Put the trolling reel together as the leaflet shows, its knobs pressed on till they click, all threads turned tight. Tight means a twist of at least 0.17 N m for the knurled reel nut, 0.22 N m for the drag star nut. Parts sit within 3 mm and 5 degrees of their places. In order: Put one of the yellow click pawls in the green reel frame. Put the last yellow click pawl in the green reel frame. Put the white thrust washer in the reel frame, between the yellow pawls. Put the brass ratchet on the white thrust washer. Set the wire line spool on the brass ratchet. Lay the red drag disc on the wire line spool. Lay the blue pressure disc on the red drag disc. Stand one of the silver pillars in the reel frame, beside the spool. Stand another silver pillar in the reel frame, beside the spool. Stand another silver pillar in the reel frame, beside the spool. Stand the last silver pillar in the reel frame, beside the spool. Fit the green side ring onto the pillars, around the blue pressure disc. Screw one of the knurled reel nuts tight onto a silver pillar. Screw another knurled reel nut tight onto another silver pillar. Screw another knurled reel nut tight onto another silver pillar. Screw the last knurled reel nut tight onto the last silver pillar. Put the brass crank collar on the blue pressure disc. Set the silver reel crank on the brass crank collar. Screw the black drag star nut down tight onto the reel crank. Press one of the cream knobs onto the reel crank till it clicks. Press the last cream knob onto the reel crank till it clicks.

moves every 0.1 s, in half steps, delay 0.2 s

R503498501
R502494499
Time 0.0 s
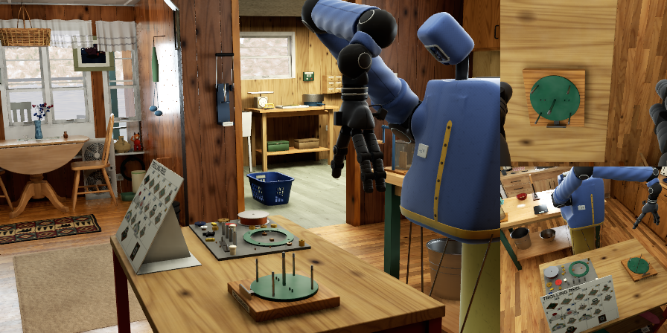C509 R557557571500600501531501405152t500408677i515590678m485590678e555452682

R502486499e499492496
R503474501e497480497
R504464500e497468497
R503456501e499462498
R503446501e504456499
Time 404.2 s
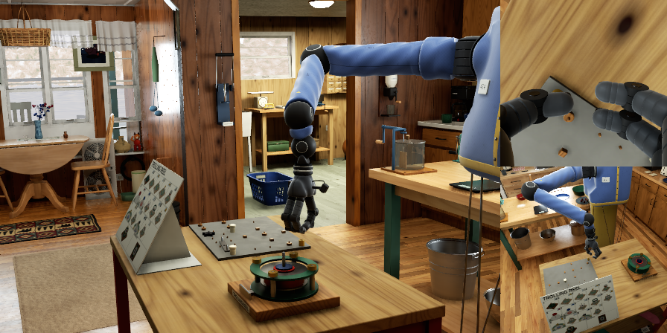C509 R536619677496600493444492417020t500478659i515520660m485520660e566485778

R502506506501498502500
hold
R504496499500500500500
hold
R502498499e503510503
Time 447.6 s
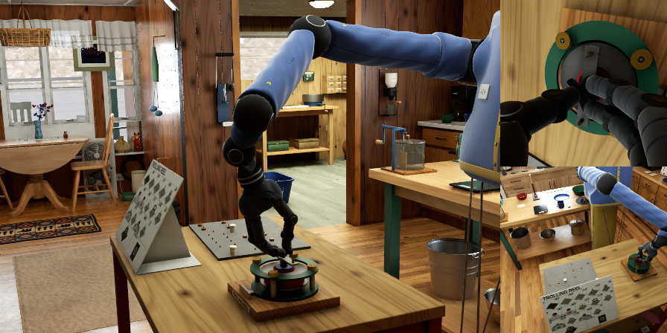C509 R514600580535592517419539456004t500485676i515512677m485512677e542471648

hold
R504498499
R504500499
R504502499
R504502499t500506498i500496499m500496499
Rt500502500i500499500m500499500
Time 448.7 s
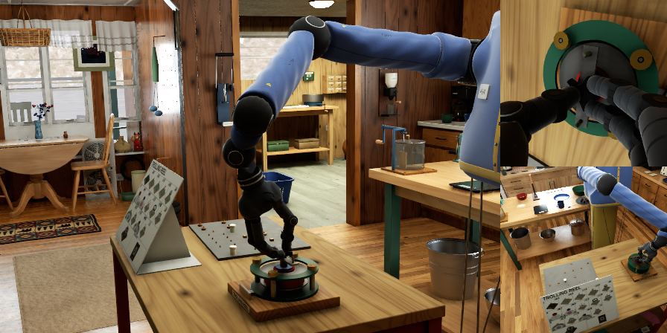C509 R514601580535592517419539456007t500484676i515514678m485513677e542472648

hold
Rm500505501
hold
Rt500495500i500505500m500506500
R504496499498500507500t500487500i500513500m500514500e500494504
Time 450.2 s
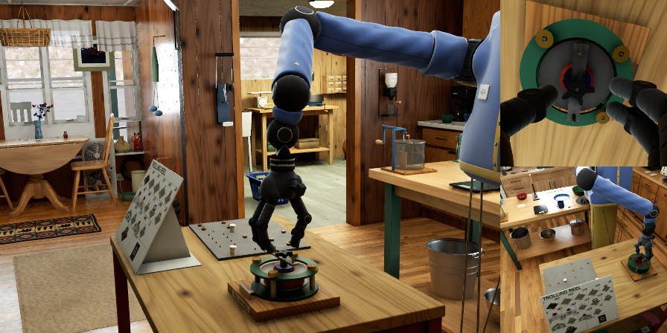C509 R514597580490599495413489453055t500460676i515538678m485538678e538460681

hold
hold
hold
R502504499e496520506
R500510500e493534509
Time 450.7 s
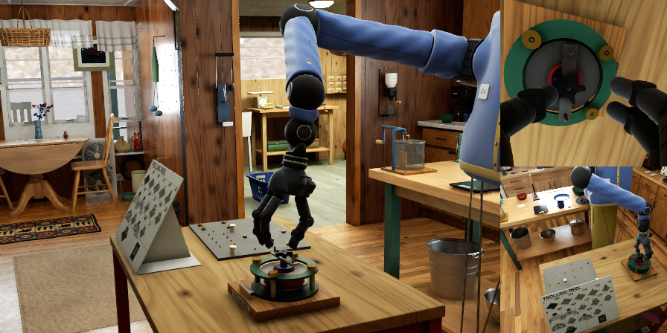C509 R514596580479597488415476454055t500460676i515538678m485538678e538459684

R500512500e491542510
R500510496500498500500e492536507
R507506478501488502500
R513502459501474502500
R505498451500468500500
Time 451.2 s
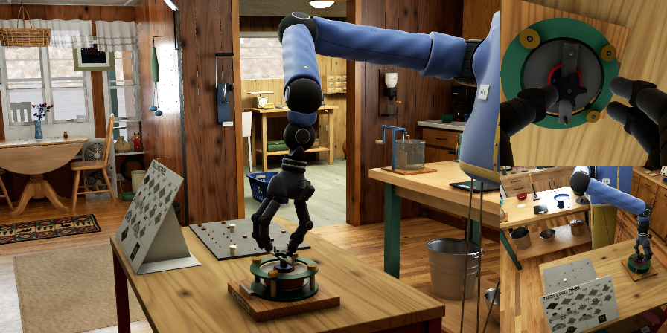C509 R513599579479597488415476452055t500460676i515538678m485538678e537466686

R491498454500468500500t500501500
R479498465498468501500t500502500
R471498479498466501500e500500496
R468498495498466501500t500503500
R470498507500466500500t500503500
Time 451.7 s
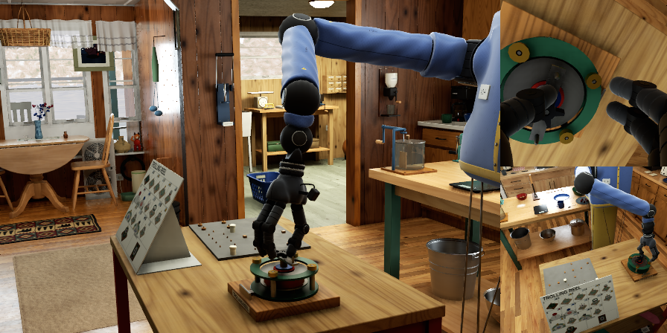C509 R512599569483597483433476430057t500459676i515538678m485538678e537466680

R480498522500468500500
R490498529499468503500
R505498537499466503500e501490536
R518498538500466500500t500498501e502486535
R533498532500468500500t500496501e502488529
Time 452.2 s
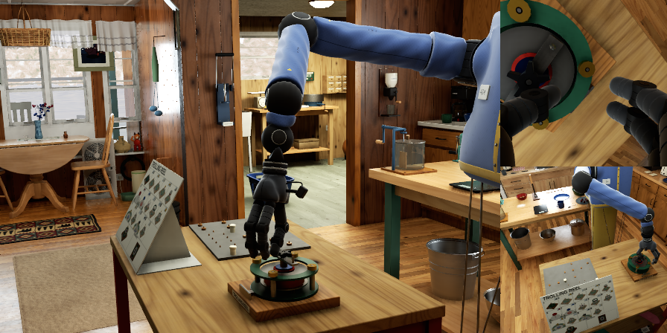C509 R506599572489597478457476413051t500464676i515538678m485538678e537464687

R544500522500468500500t500495501
R551498506500466500500
R549498495500468500500t500496500
R533498490502482499500t500497500
R515498494501494497500
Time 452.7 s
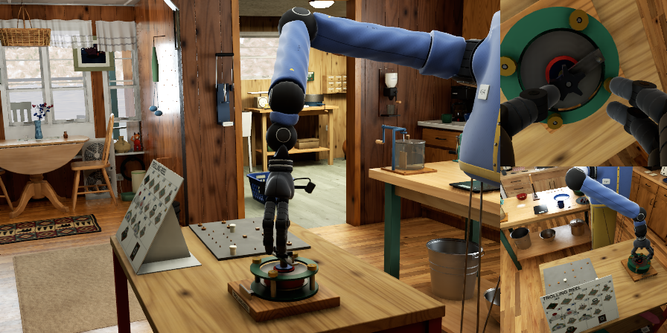C509 R516599578496597476486475404055t500461677i515538678m485538678e538460692

hold
hold
R517498487500486500500t500501500
R531498474500474500500e501496474
R530498461500468500500t500502500e502492461
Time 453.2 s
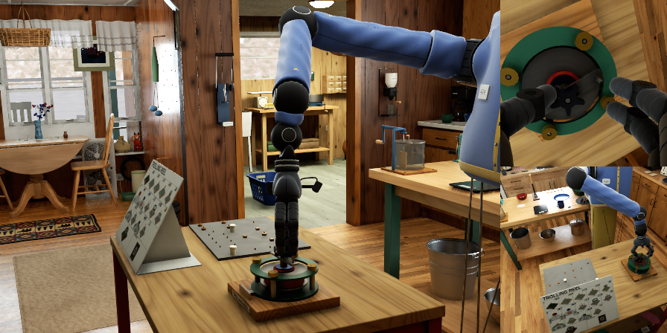C509 R519599578498597476492476403057t500458677i515538678m485538678e538460691

R518498457500466500500
R502500461500466500500t500504499
R486500469500468500500
R476498481498468501500
R471498491498468501500t500503500
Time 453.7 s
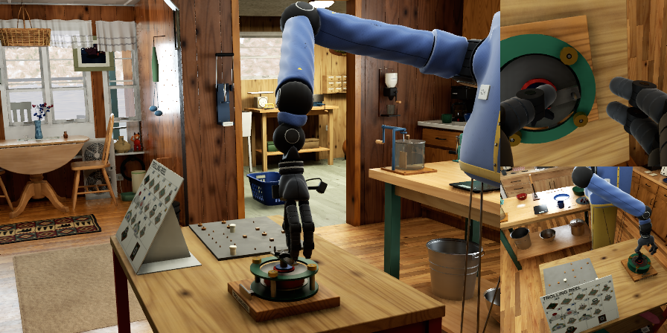C509 R523599568505597477521476405056t500459677i515538678m485538678e539458680

R471498509500466500500e504492482
R474498522501466502500t500499500e504488488
R485498533499468503500t500497501
R496498542500468500500t500496501e499498520
R511498547500468500500t500495501e495508527
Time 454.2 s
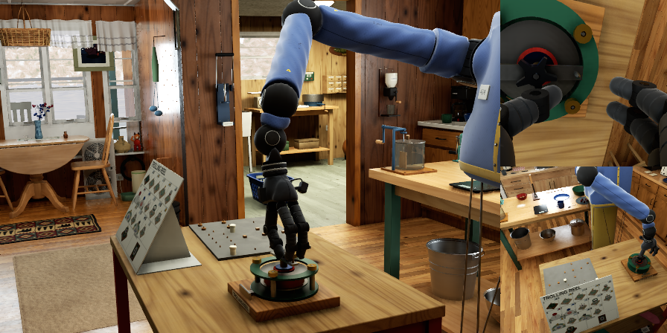C509 R516599570512597479548476416050t500465676i515538678m485538678e540455677

R523500545500468500500t500495501e498502524
R537500535500466500500t500495501e501494515
R545498524502466499500e500500506
R548498510502468499500t500498500e496512501
R548500497502468499500e498508484
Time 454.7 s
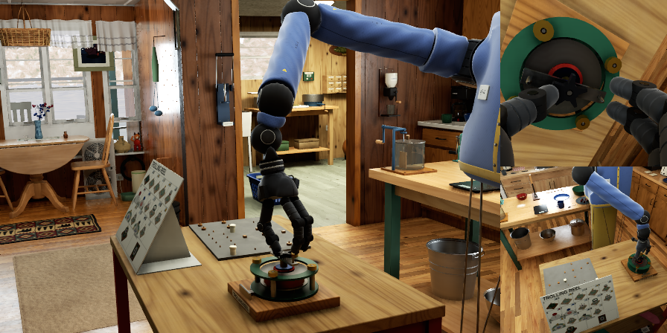C509 R520599581518597483572476435056t500459677i515538678m485538678e540453683

R541498483502468499500t500501499
R533498473502468499500t500503499
R518498468500468500500t500504499
R505498466500466500500t500504500
R487498471500466500500t500504500e505508445
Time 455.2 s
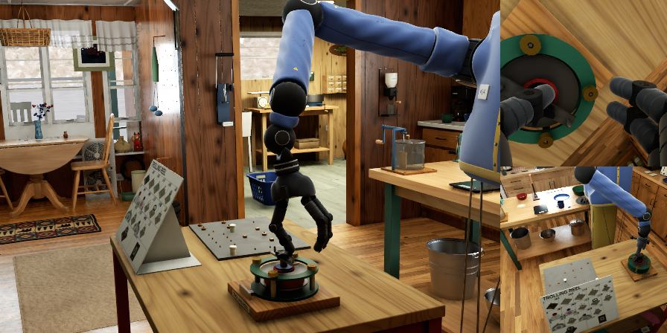C509 R530599579522597490588476458058t500457677i515538678m485538678e541452675

R475498477500466500500e501520457
R465498492500468500500e502516461
R463500505501468502500e503512467
R465498520501468502500t500497501e499514485
R471498530500466500500t500496501e496516500
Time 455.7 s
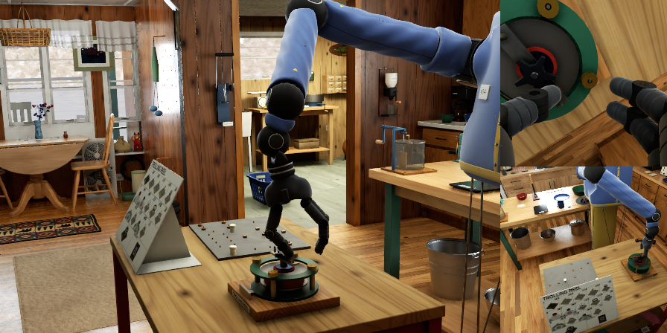C509 R525599574524597497596475487051t500464676i515538678m485538678e542454664

R479498542501466502500t500495501e495514508
R493500550501468502500t500495501e494512517
R507500548501468502500e495506521
R520498544502468499500e499496513
R531498533502468499500
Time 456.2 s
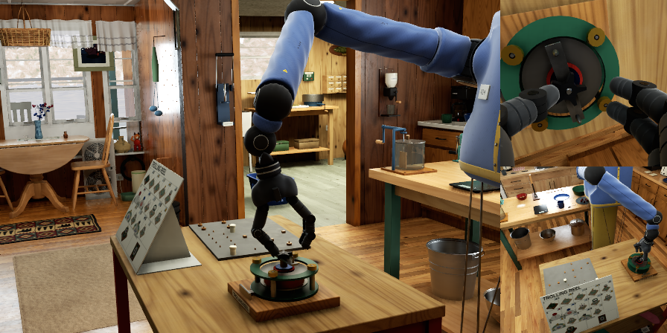C509 R519599584524597504596476517056t500459677i515538678m485538678e541455669

R537498520502468499500
R540500504502468499500t500502499e505496483
R536498493500466500500t500503499e501510480
R528498479500466500500t500503499e504508464
R517498470502466499500t500503499e510500445
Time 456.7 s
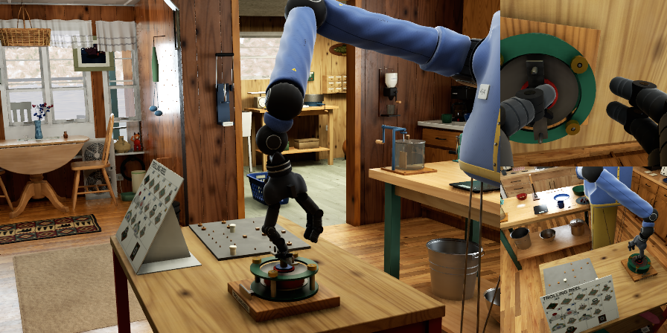C509 R527599591521597511586476544057t500458677i515538678m485538678e542452668

R503498463502468499500t500501500e514496435
R489498464501468502500e516498434
R474498471501466502500e511508449
R463498482500466500500e504520464
R456498495500468500500t500497501e497530480
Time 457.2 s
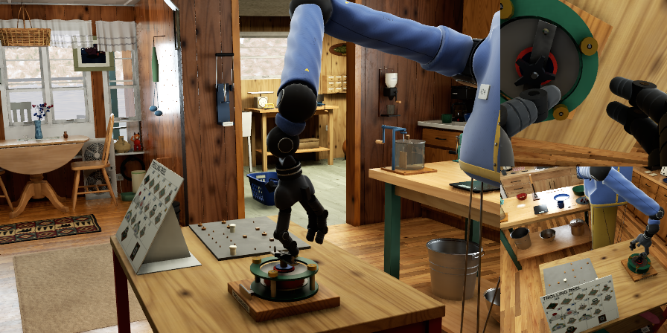C509 R527599584517597517569476568052t500463676i515538678m485538678e545451654

R452498507501468502500t500496501e495528491
R457500522501468502500e493522505
R465500532501468502500t500496501e491516516
R479498540501468502500e494502519
R492498541501466502500e497492520
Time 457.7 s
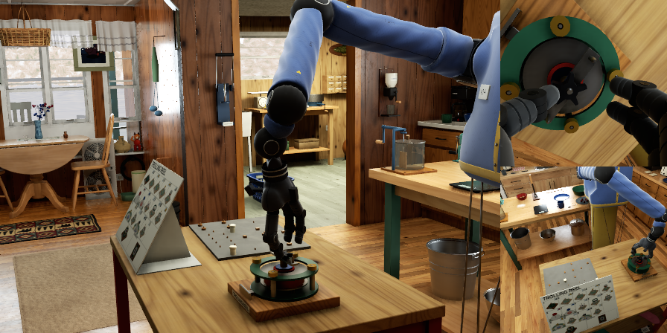C509 R516599586512597521545476586055t500460677i515538678m485538678e544456654

R506498540501466502500t500501500e495494527
R517498534500468500500t500503499e492502531
R527500522500468500500t500504499e496500518
R533500509502468499500t500504499e502494499
R534498489503466501500t500503500
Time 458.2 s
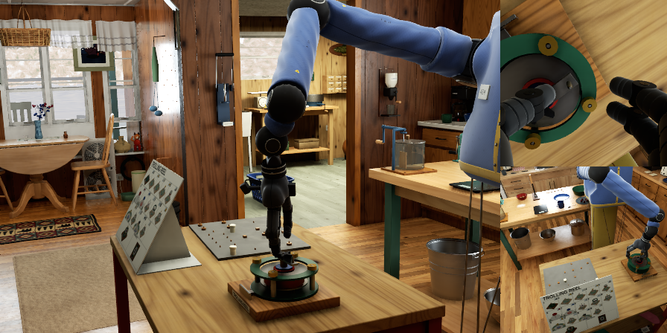C509 R515599596504597523517476596058t500458677i515538678m485538678e543453663

R530498476500468500500
R518496480500480500500
R508494493
R502488499t500497500
R502482499t500497500
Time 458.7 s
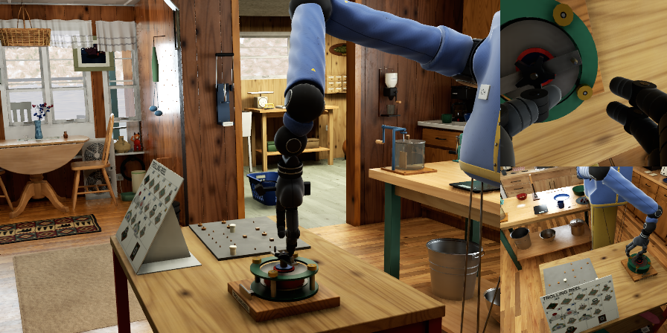C509 R521599594498597524494476597052t500464676i515538678m485538678e544450659

R503478497
R503476497
hold
R502492499
hold
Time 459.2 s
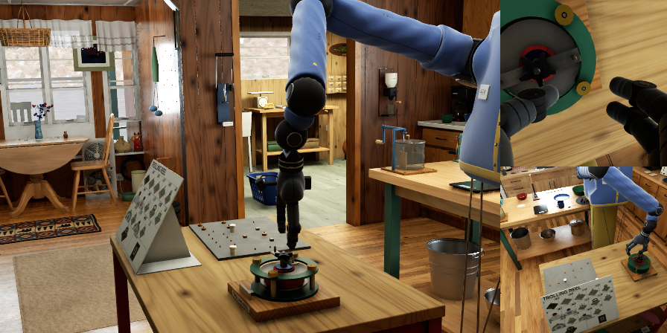C509 R521595594498597524494476597055t500460676i515538678m485538678e545447660

hold
R499500492496500500500t500504500i500496500m500496500
R498502484494500500500t500512500i500489500m500488500
R496502482491500499500i500489500
R497502480489500500500t500512500i500489500m500488500
R496502482489500500500t500502500i500499500m500499500
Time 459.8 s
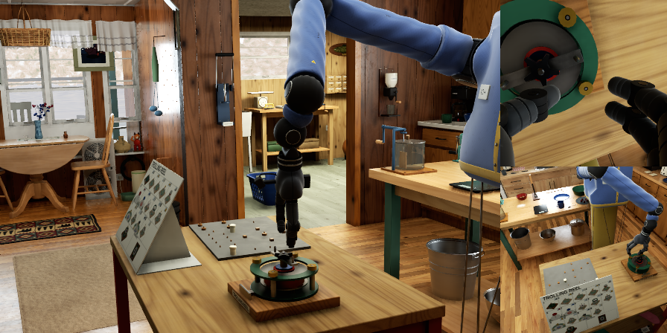C509 R520595592499598521494479598041t500467676i515532678m485531678e544448662

R497502482489500500500t500505499i500496499m500496499
R497502482491500499500t500500501i500500501m500499500
R497502482491500499500t500504499i500497499m500496499
R497504480489500500500t500502501i500498501m500498501
R497502482490500502500t500503499i500498500m500499500
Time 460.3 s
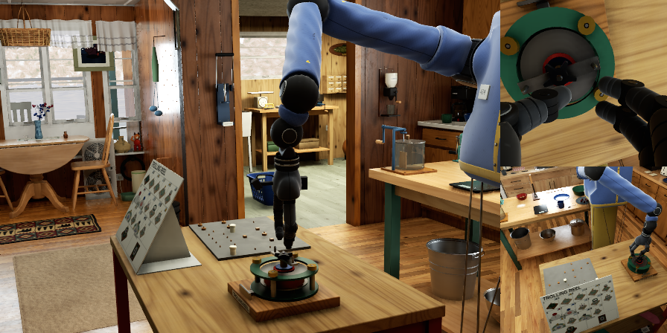C509 R518596587500599512494488599027t500475677i515525678m485524678e543451666

R497502482490500502500t500505498i500496499m500497499
R497502480489500500500t500501500i500499500m500499500
R496502482491500499500t500498501i500499500
R496502484491500499500
hold
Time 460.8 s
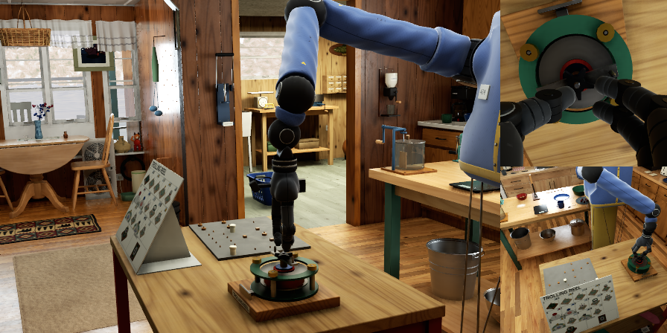C509 R517598582500600503494497600020t500479676i515522678m485521677e541453670

hold
R503498497
hold
hold
hold
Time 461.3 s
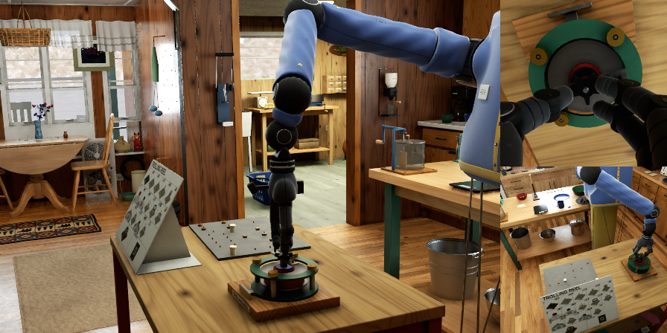C509 R516598581500600500494500600022t500477677i515522678m485522678e541454671

R502506499500512500500
R502514499500522500500
R502516499500516500500
R502512499t500504500i500497500m500496500
Rt500505500i500496500m500495500
Rt500505500i500496500
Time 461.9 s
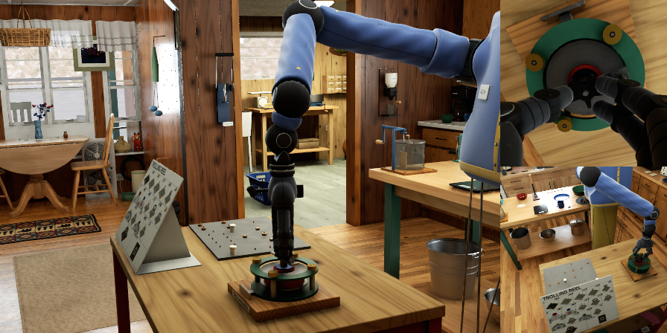C509 R516601581500600500504500600022t500477677i515522678m485522678e540458672

Rt500501500i500499500m500499500
Rt500505498i500497499m500496498
Rt500511495i500493497m500492496
R501498497500508500500t500513495i500492497m500490497
R501500497500544500500t500508497i500495498m500494498e494522507
R499502498500584500500t500501500i500498500m500496499
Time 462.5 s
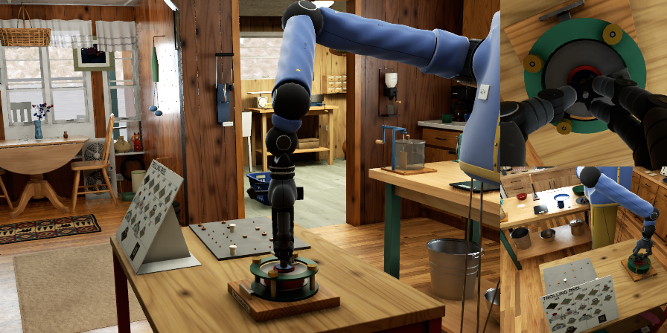C509 R516602581500600500504500600012t500483675i515517677m485517677e540458672

R500502500500604500500t500498501i500500501m500498500
R498502501500606500500
R498502501502604499500t500501500m500497499e490546514
R498504501502604499500i500499500m500495499
R500504500500606500500
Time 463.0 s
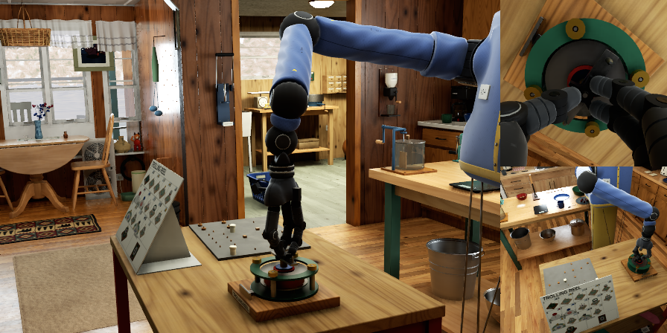C509 R516602581500600500573500568009t500486675i515516677m485518678e537469678

R501504502500606500500e493544515
R500504504500606500500m500494498
R500504504502606499500
R501504504501606497500
R501506504501606497500e496540508
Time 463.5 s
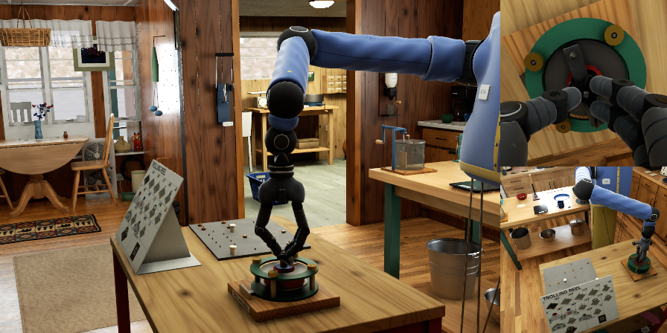C509 R515602581500600499598500480009t500486675i515516677m485519678e535479682

R502506506502604499500m500494499
R504506505502604499500
R504506505502588499500
R504508505502550499500
hold
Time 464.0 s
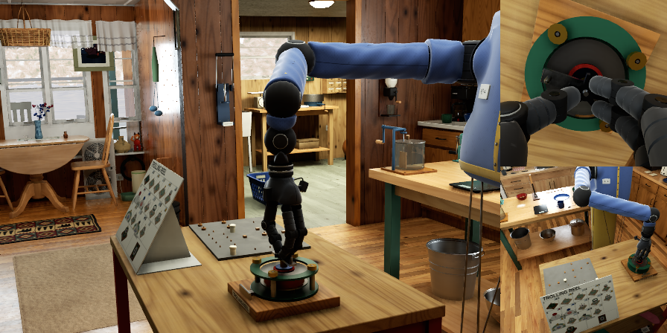C509 R516601581500600499543499410010t500485675i515515677m485521679e535488685

hold
R503504503502494499500e502480489
R503502501502486499500t500499500i500501500m500494498e503458484
R503502501502482499500t500495501i500504501m500498499e503460480
R503500501502482499500t500491502i500507501m500502500e503466484
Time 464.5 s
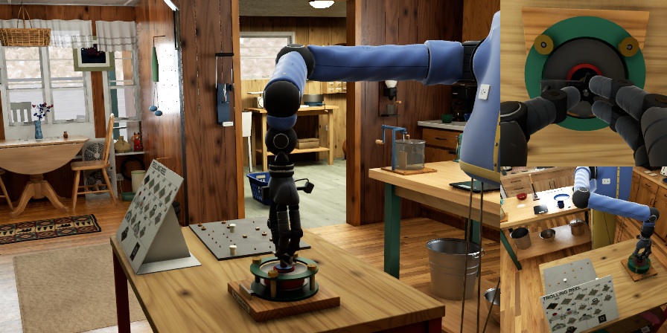C509 R516601582499600499536499407010t500485675i515515677m485521679e535484685

R503500501502484499500t500492501i500507501m500503500
R503498501502486499500m500504500e503476486
R502492499
R503486497m500502500
R503482497m500501500
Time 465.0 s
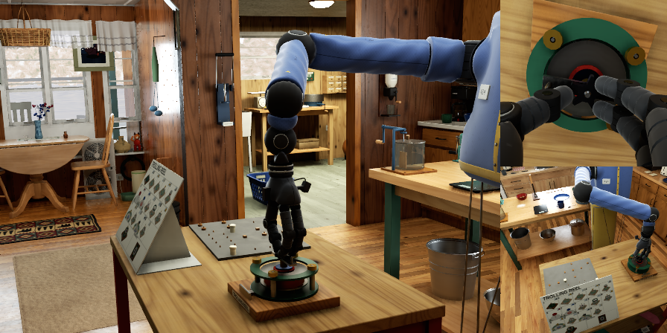C509 R515601582500600500549500413024t500476676i515523678m485523678e536476682

R504482499m500499500
Rm500499500
hold
hold
R501498497
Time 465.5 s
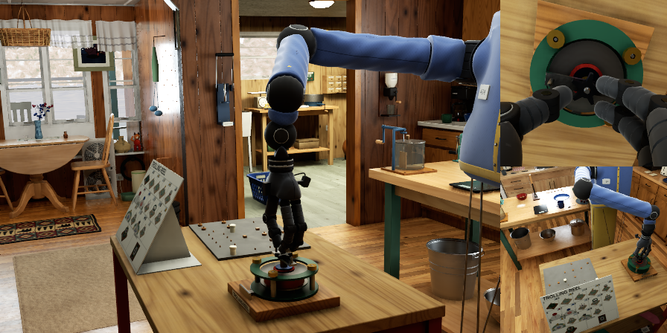C509 R516598582500600500549500413025t500476676i515523678m485523678e536474682

R502494499
R497474510
R491458527e506454521
R477478564e507448542
R462510597e503480571
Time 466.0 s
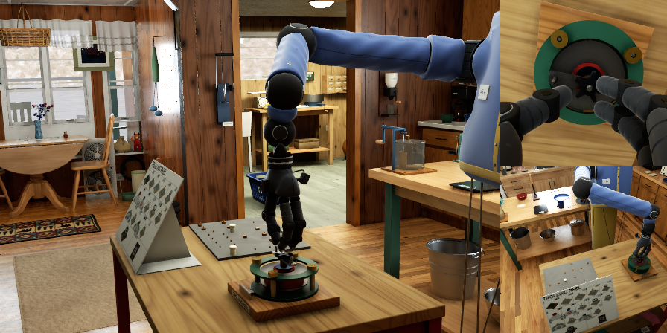C509 R514594585500600500549500413025t500476676i515523678m485523678e536470685

R454534617e500512592
R451536621500500500500e502520591
R452536618e504534597
R454532617
R454532617
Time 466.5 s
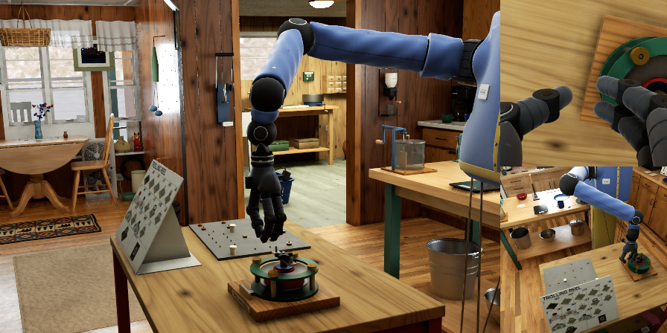C509 R503601614500600500550500413025t500476676i515523678m485523678e537470707

R454534617
R455534619e515520574
R452532618e516514567
R453532614e516516560
R457532608
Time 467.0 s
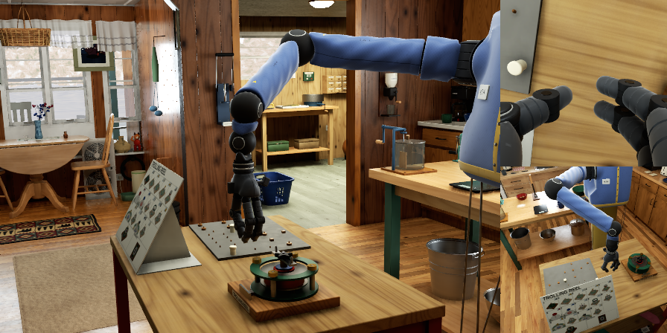C509 R490611646500600500550500413025t500476676i515523678m485523678e541475729

R470530579
R482530549
R495518521
R500504504
hold
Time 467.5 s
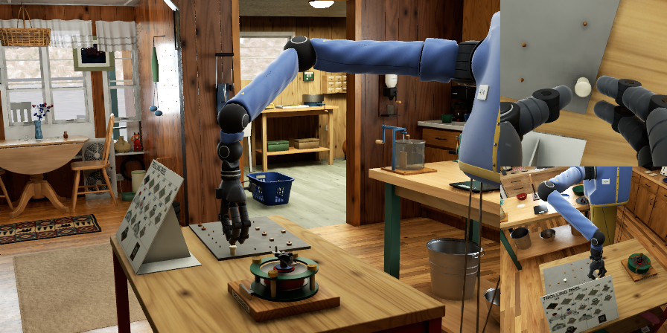C509 R482619665501600500550500413025t500476676i515523678m485523678e544479738

hold
R501518497
R500536496t500504500i500495499m500496500
R500530496i500494499m500495500
Rt500504500i500494500
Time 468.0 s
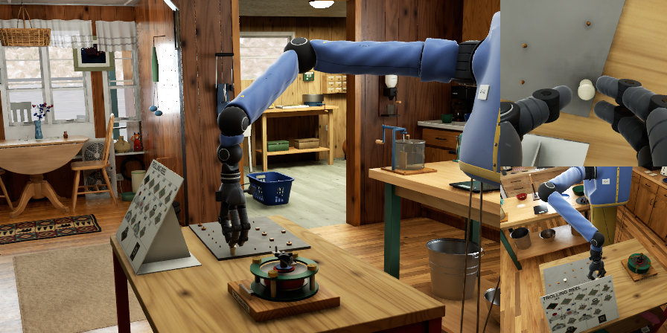C509 R482623665500600500550500413023t500477676i515522678m485522678e543482737

Rt500504500i500495500m500495500
R504496499t500504500i500496500m500495500
Rt500504500i500495500m500495500
Rt500499500i500495500m500499500
Rt500504499i500498499m500497499
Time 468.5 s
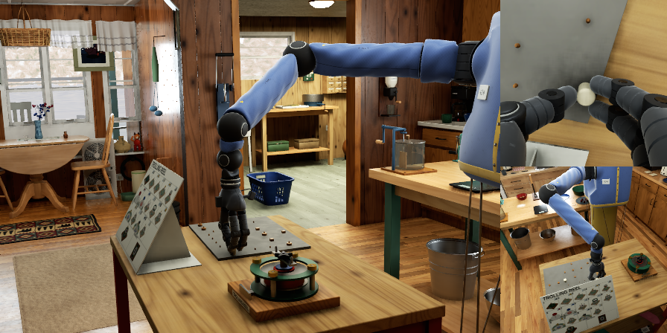C509 R482624664500600500550500413011t500482677i515515678m485516678e543483737

Rt500509496i500495497m500494497
hold
Rt500508497m500495498
Ri500495498m500494498
Rt500508497
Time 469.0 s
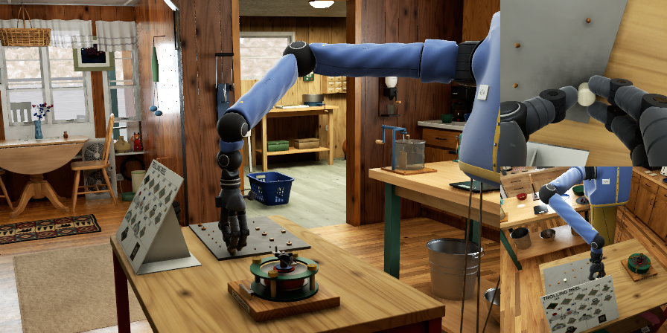C509 R482625664500600500550500413009t500483676i515514677m485515678e543483737

Ri500494498
hold
R502494499t500509497m500493498
R502482499
R503466497e501480497
R504446494i500493498m500492497
R508430486500496500500
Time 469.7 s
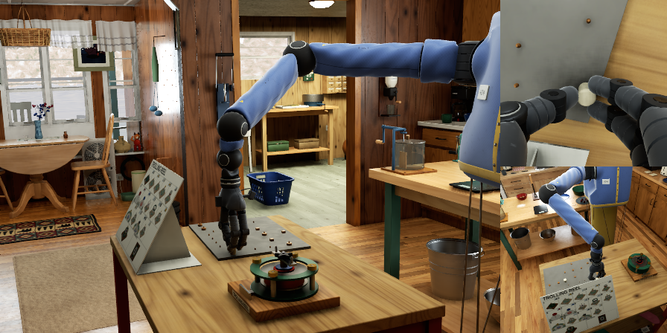C509 R482622665500600500550500413009t500484676i515514678m485515678e544481738

R519422459500486500500t500510496
R530426431500478500500i500492497m500491497
R539430409502472499500t500511496e489454448
R542432399502470499500e487454437
R544440394502468499500e487464437
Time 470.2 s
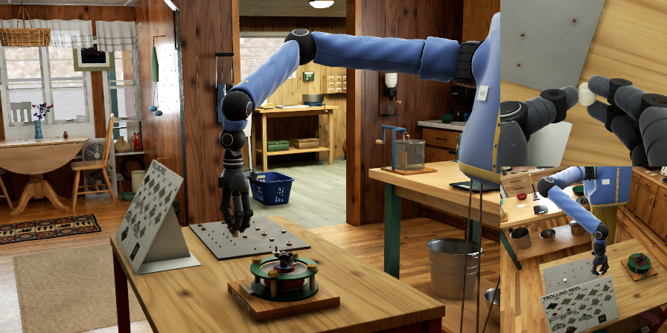C509 R486605655499600500559500419008t500484676i515514678m485515678e544469733

R548448393499466498500e488470432
R549460390499464498500e487476426
R547468386500464500500e488480415
R549480384500464500500e487488409
R550488383500464500500e489492408
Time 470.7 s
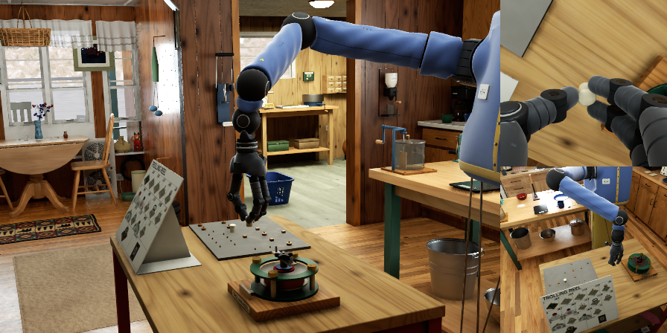C509 R497592626500600500581500441008t500484676i515514678m485515678e541460714

R550496383500462500500e492498403
R550498383500462500500e495500400
R550498383500464500500e498500398
R550498383498464501500e501502399
R548498388498464501500e505504404
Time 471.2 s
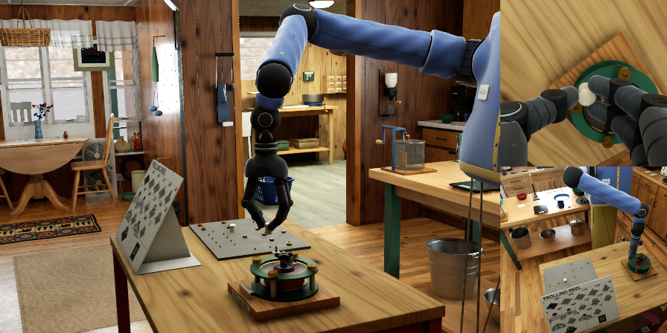C509 R510590596500600501596500472008t500484676i515514678m485515678e539457687

R542500401500468500500e507508410
R530514431500478500500e505516432
R518526461498488501500e501522461
R508520486
hold
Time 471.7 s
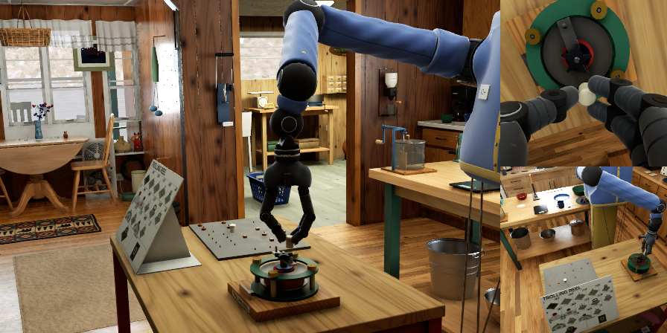C509 R519592571500600501600500498008t500484676i515514678m485515678e540458667

R502496499
R504498499500500500500
hold
R500498500499500498500
R498496501499500496500
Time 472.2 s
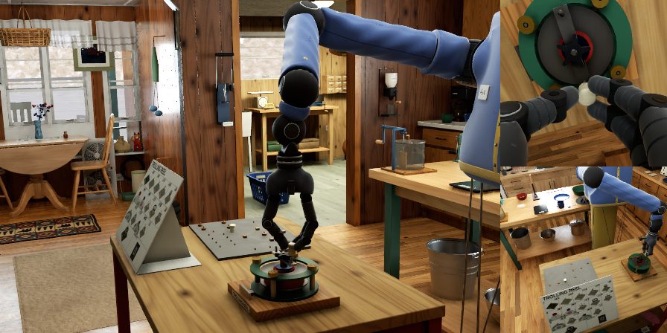C509 R520594570500600500600500500008t500484676i515514678m485515678e540459667

R500498500
R502502499
hold
R501502497
R503502497
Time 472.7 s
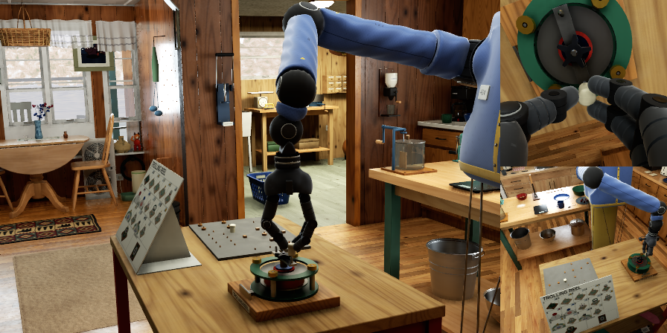C509 R519595571502600499600498500008t500484676i515514678m485515678e540460668

R504504499
R502504499
R502506499m500490496
hold
hold
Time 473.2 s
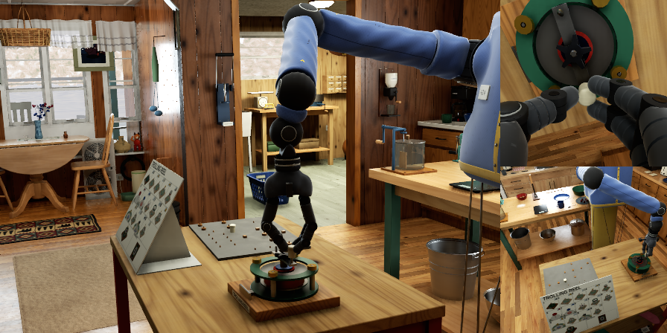C509 R519596571502600499600498499008t500484676i515514678m485515678e540461668

hold
R504506499t500516493i500488495m500486494
R504514499t500520491i500484494m500483493
R501514497t500521490i500484493m500482492
R501510497
